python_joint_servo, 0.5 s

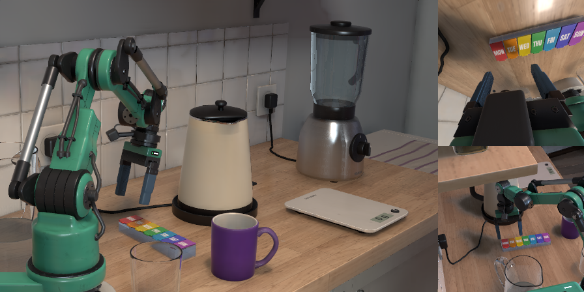R joints 16 40 121 8 105 37, 346 -78 994, -22 20 -96, -78 -62 5, 67. Camera -972 -137 1450, 96 -7 -26, -7 -100 4
arm.servo_j([0.287, 0.704, 2.104, 0.134, 1.838, 0.638])
arm.gripper.move(0.067)

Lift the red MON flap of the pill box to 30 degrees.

arm.servo_j([0.275, 0.759, 2.243, 0.139, 1.835, 0.659])
